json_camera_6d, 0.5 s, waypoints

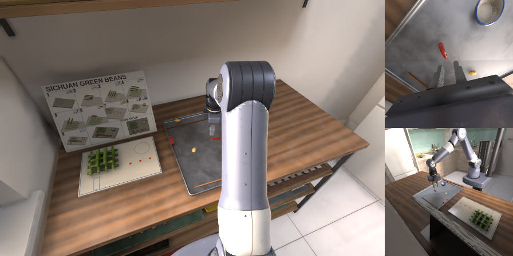R 89 10 844, 0 72 70, -3 70 -72, 26. Base. Camera 674, 0 -72 -70
{"arm": {"position": [0.089, 0.010, 0.844], "rotation": [0.999, 0.026, -0.023, -0.034, 0.695, -0.718], "gripper": 0.026}, "base": [0.000, 0.000, 0.000]}

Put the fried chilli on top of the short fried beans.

{"arm": {"position": [0.120, 0.017, 0.862], "rotation": [0.996, -0.055, 0.066, 0.086, 0.690, -0.719], "gripper": 0.026}, "base": [0.000, 0.000, 0.000]}
